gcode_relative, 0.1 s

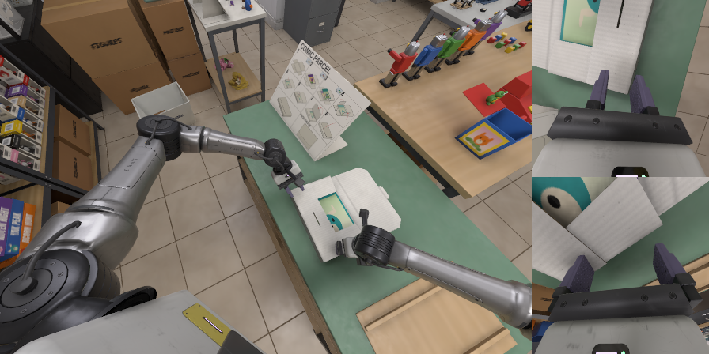R 397 -202 892, 8 -15 -99, 47 -86 17, 94. L 479 65 912, -11 -63 -77, -80 52 -30, 36. Base. Camera 213 32 1527, 37 22 -90, 52 -86 0

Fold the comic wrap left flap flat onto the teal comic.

T1 G91 G1 X0.0 Y0.0 Z0.0 A0.0 B0.0 C0.0 S94.0
T2 G91 G1 X-2.2 Y2.5 Z-6.1
